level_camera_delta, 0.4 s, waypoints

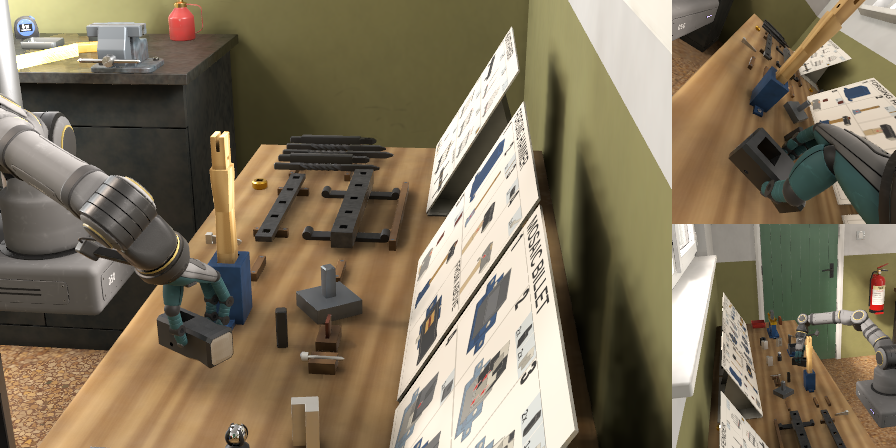R -181 544 1046, 0 100 0, 63 0 77, 34, tips 13 16 105, 17 62 105, 3 63 105. Camera 1396, -1 36 93, 100 2 0

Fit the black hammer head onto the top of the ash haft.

R500488500500500500485t503532489i500479494m500488496
